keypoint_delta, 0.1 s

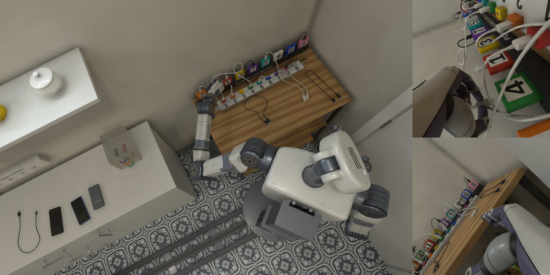R 484 1415 454, -92 -2 40, 40 -1 92, 96, tips 15 -12 123, 21 106 124, 4 106 125, -13 107 122, -28 104 102. L -137 1303 773, -35 36 86, -92 3 -39, 2, tips 18 -34 107, 19 -57 108, 6 -44 64, -10 -42 58, -22 -42 52. Base. Camera 2256, -13 94 32, 99 13 0

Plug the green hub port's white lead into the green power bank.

R499500500r500500500 L485503497534505512528506504t501497499i501505498m500500500r500500500l501500500 B500500500
